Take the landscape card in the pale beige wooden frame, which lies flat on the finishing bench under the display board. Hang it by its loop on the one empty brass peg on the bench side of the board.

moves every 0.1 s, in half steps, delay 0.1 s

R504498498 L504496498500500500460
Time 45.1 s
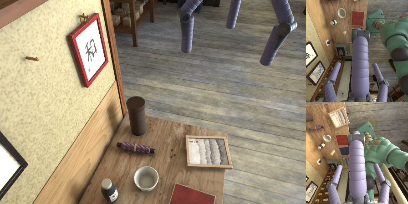C544 R606558362500600500598500519102e677499311 L529541321500600500598500519102e566499243

L506504501500498500460
L507518509500496500460
L513544523500490500500
L518572540500484500460
L524594554500478500460
L527610561500474500477
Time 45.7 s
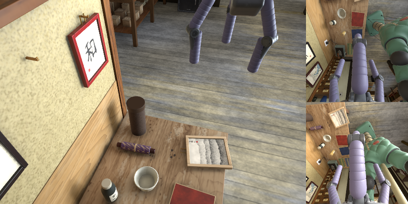C544 R606558362500600500598500519102e677499311 L530547324500600500597500523070e565499244

L527616565500472502500
R504496498 L529618565502472502500
L529618565502472502500
L529618565502472500500
L529618567502472500500
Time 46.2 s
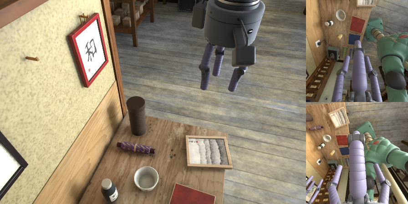C544 R606558362500600500598500519102e677499311 L535571337500600500591500541047e562500254

L529620567500472500500
L527620567500472500500
L527620567502472502500
L527620567502470502500
L527618567502470502500
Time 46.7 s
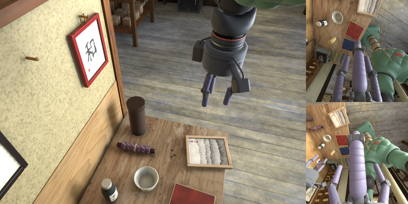C544 R606558362500600500598500519102e677499311 L540596352500600499581500558047e557503272

L529618567502472500500
L528620569502472500500
L528620569502472500500
L528620569502472502500
L527620567502472502500
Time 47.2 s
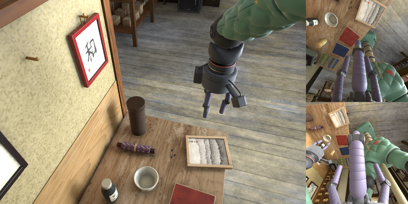C544 R606558362500600500598500519102e677499310 L546622366500600499567500574047e553512293

L527620567502472502500
L528618569502472502500
L528620569502472502500
L528618569502472502500
L528620569502472500500
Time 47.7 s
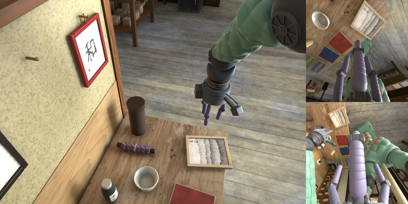C544 R606558362500600500598500519102e677499310 L551647380500600499551501586047e552527314

L528618569502472500500
L526620570502472502500
L526620570502472502500
L528620569502472502500
L528620569502472502500
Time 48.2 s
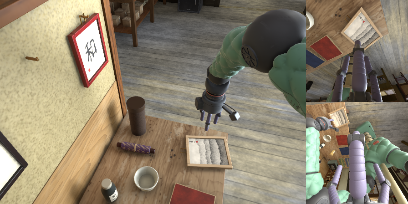C544 R606558362500600500598500519102e677499310 L556672394500600499533501594047e554549332

L528620569502472502500
L525618568502472502500
L525612568502472500500
L520596556502476500500
L517572542502482502500
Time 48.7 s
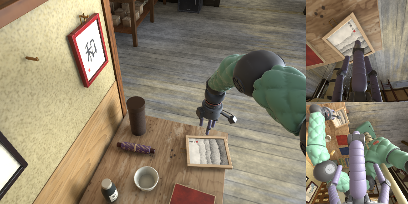C544 R606558362500600500598500519102e677499310 L561697408500600499514501599047e560575345

L509544527
L505518513502494502500
hold
hold
hold
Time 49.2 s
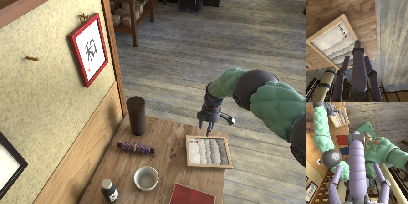C544 R606558362500600500598500519102e677499310 L564707414500600499506501600047e564588348

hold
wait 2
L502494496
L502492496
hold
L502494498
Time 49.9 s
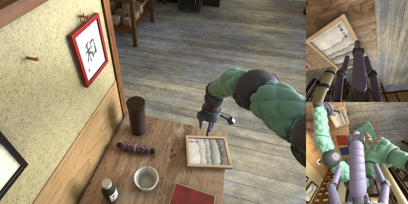C544 R606558362500600500598500519102e677499310 L564707414500600500506500600047e564588348

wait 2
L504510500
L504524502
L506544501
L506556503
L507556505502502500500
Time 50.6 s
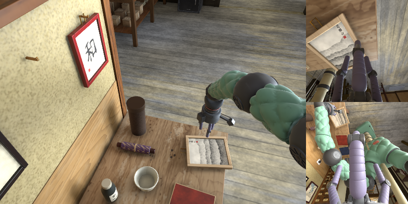C544 R606558362500600500598500519102e677499310 L564710414500600499505501600047e565591348

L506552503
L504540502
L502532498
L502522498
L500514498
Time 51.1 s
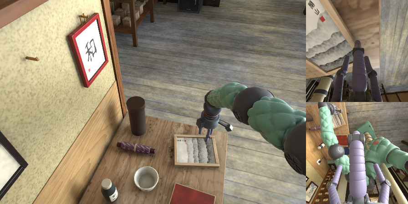C544 R606558362500600500598500519102e677499310 L565721415500600500506500600047e567603348

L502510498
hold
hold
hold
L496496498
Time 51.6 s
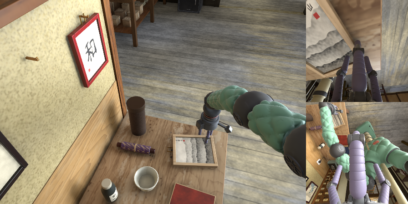C544 R606558362500600500598500519102e677499310 L565723415500600500506500600047e568605348

L490492501
L474488503
L462486504
L450488503
L444492502
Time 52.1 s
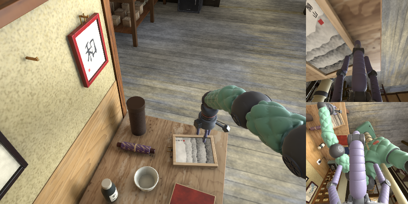C544 R606558362500600500598500519102e677499310 L561722416500600500506500600047e566605348

L444498502
L450500501
L466504500
L478504498
L490502497
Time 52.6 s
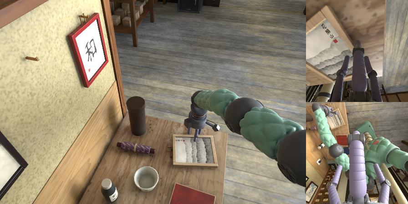C544 R606558362500600500598500519102e677499310 L550722417500600500506500600047e563610347

hold
hold
hold
hold
L502498498500500500460
L502498498500500500460
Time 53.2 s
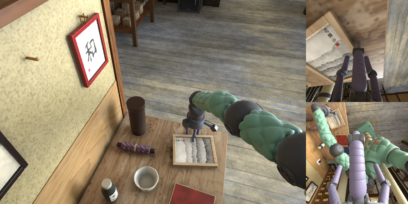C544 R606558362500600500598500519102e677499310 L549723417500600500506500600047e563612346

L502498498500500500460
hold
L502498496502500500460
L503498494502500500473
hold
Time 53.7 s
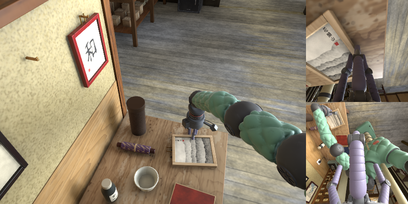C544 R606558362500600500598500519102e677499310 L549723418500600500506500600022e563612346

hold
hold
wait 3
L502490498
L502478498
L502456498
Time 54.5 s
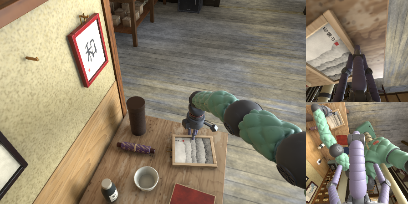C544 R606558362500600500598500519102e677499310 L549723417500600500506500600022e562611346

L498432496500500502500
L489412489499502510500
L478398480502502518500
L460388468503504528500
L445382460504504536500e478368482
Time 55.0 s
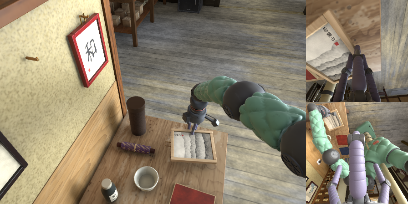C544 R606558362500600500598500519102e677499310 L546709416494600502507498600022e559595346

L437378453505504544500
L430374451507506548500
L428372449507506549500
L426372450507506549500
L426374450507504549500
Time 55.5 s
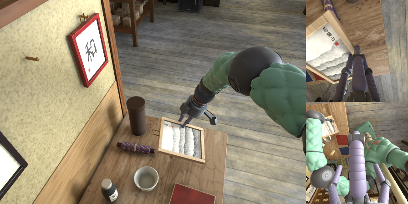C544 R606558362500600500598500519102e677499310 L533685407465593508512496599022e555568340

L422376452507504549500
L418380452507504549500
L414384453507504548500
L409388456507504548500
L405390456507504548500
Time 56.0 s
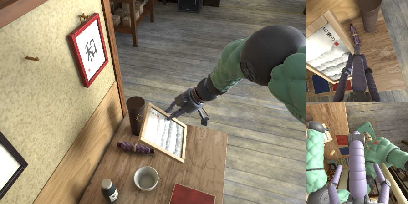C544 R606558362500600500598500519102e677499310 L516661397437576515517494598022e554552329

L401396458507504548500
L399400459507504546500
L395404461507506544500
L391406461507504544500
L385410462507504544500
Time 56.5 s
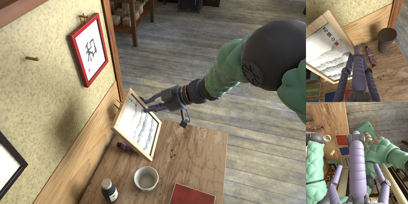C544 R606558362500600500598500519102e677499310 L495641389417552522523495597022e549545318

L383414462507504544500
L380416465507504544500
L382418464506504542500
L386418466506504542500
L392422467506504538500e457514478
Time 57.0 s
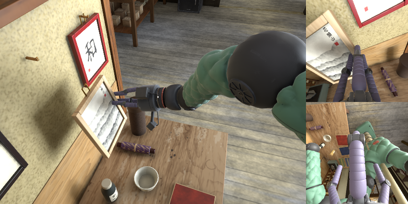C544 R606558362500600500598500519102e677499310 L470625383407524527527497596022e542544310

L410434471503504532500
L429448477502504522500
L454462483501502514500
L472474487
hold
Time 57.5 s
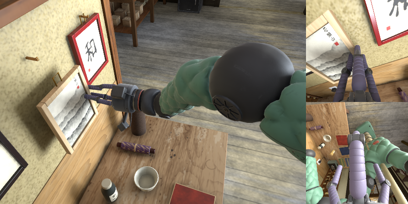C544 R606558362500600500598500519102e677499310 L453614378405507530530500595022e535546305

hold
hold
L502494498498500502500
hold
hold
L500480498
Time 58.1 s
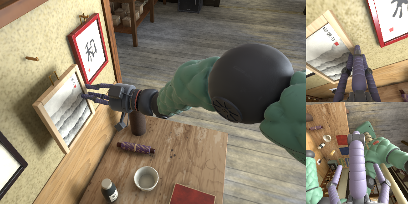C544 R606558362500600500598500519102e677499310 L452613378405506530530500595022e535546304

L498466498500500502500
L494446499
L494436497
L490436499
L488442499
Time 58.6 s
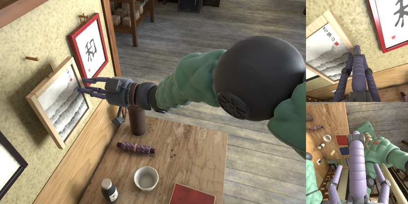C544 R606558362500600500598500519102e677499310 L451606378405505530530500595022e536542303

L486460503
L482470504
L476482505
L474490505
L474496505
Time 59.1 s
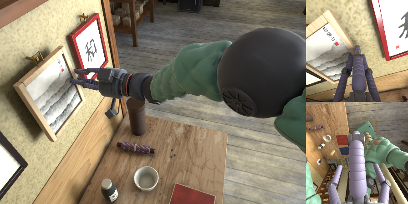C544 R606558362500600500598500519102e677499310 L446600379405505530530500595022e536539301

L477498507
L484502504
L490504503
L496508500
L500508500
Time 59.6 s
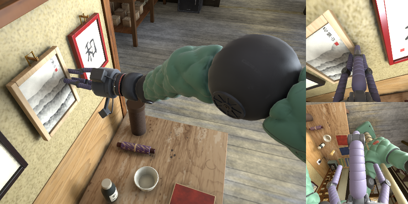C544 R606558362500600500598500519102e677499310 L442601380405505530530500595022e534541302

hold
L502500498
hold
hold
hold
hold
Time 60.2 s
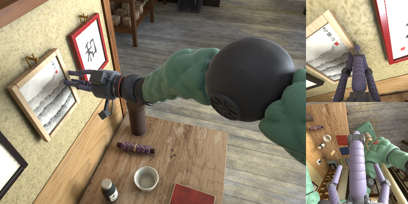C544 R606558362500600500598500519102e677499310 L441602380405505530530500595022e533543303

hold
L506494497
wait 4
L504494498500498500527
hold
hold
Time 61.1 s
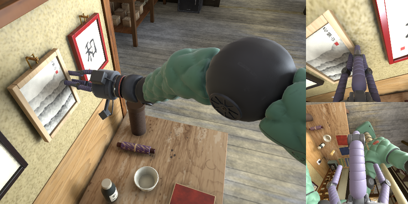C544 R606558362500600500598500519102e677499310 L442602380405505529529500596022e533543303

hold
hold
hold
hold
hold
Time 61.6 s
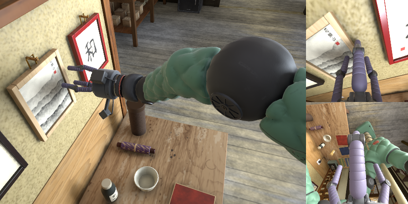C544 R606558362500600500598500519102e677499310 L442602380404505529529500596049e533543303

L508496497
L513496495
L525496491
L537494488
L554494482
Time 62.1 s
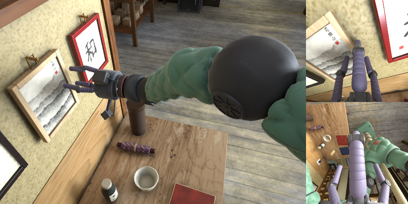C544 R606558362500600500598500519102e677499310 L444602380404505529529500596049e534542303

L572494476
L585496471
L595496470
L590496472
L574496476
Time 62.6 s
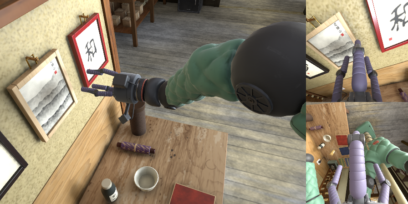C544 R606558362501600500598500519102e677499310 L459602375404505529529500596049e539537300

L551496484
L529498491
L513496495
hold
hold
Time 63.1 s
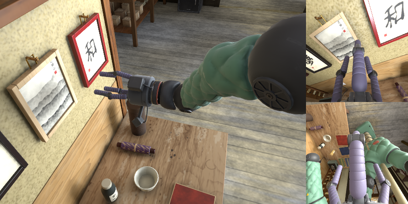C544 R606558362500600500598500519102e677499310 L467602372404505529529500596049e542534298

hold
hold
hold
hold
hold
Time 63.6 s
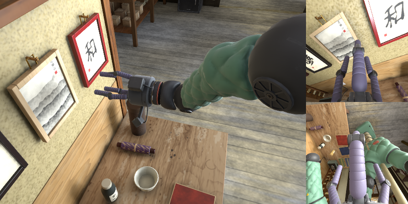C544 R606558362500600500598500519102e677499310 L467602372404505529529500596049e543534298

hold
hold
hold
hold
hold
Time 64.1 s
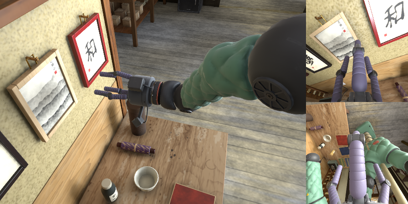C544 R606558362500600500598500519102e677499310 L467602372404505529529500596049e543534298

hold
hold
hold
hold
hold
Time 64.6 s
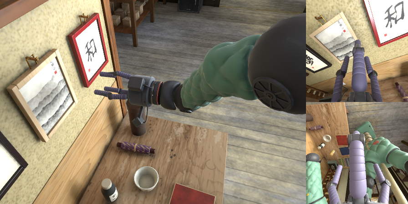C544 R606558362500600500598500519102e677499310 L467602372404505529529500596049e543534298

done
